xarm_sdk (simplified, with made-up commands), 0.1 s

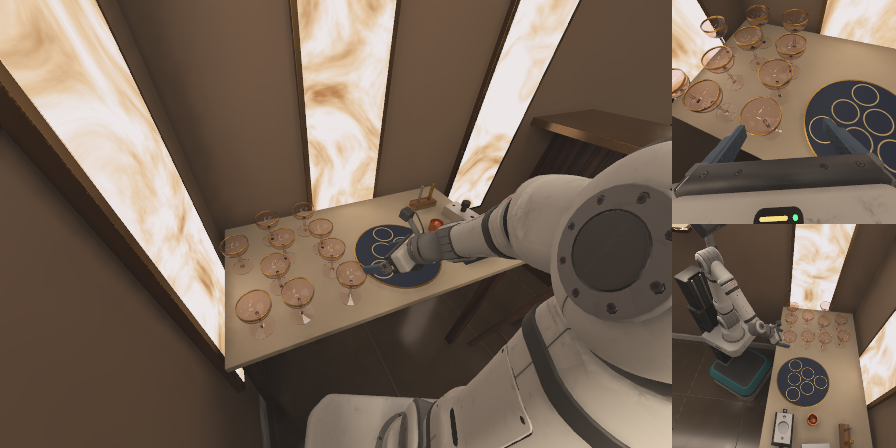R 442 50 188, 45 53 -72, 76 -65 0, 110. Base. Head 3 40. Camera 8 154 662, 77 3 -64, 4 -100 0
arm.set_servo_cartesian([442.2, 49.6, 187.6, -179.7, -43.8, 49.2])
arm.set_gripper_position(850)
base.move(0.0, 0.0, 0.0)
head.move(2.5, 39.8)

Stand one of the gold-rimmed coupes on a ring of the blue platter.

arm.set_servo_cartesian([429.7, 83.8, 164.7, -179.5, -41.7, 55.5])
